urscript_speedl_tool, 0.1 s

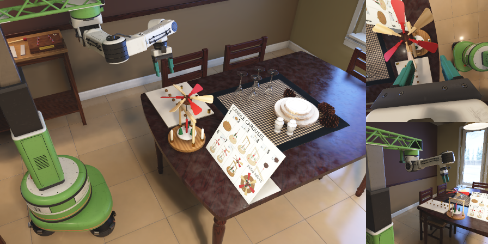R -94 846 1378, 13 95 -27, -90 0 -43, 66. Base. Camera 1264, 0 65 76, 100 0 0

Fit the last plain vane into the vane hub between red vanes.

halt
